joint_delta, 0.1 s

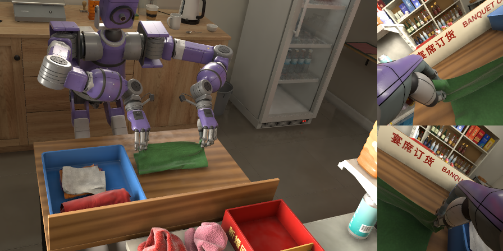R joints 130 18 -109 118 36 -86 113, 522 30 83, 27 4 -96, 96 -5 26, 0, tips 14 40 126, 21 49 125, 3 48 126, -13 47 122. L joints 113 77 -92 124 36 -48 67, 543 268 81, 26 -6 -96, -96 4 -26, 0, tips 16 -44 123, 21 -56 125, 5 -52 124, -12 -50 122. Torso joints 339. Base. Camera 1634 -404 927, -75 41 -52, 39 91 16

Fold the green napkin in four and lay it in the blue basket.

R490477466525461463556500t503524491i498488496m501493497r500500500 L484524466525412532560500t501489496i498509497m500502499 B500500500
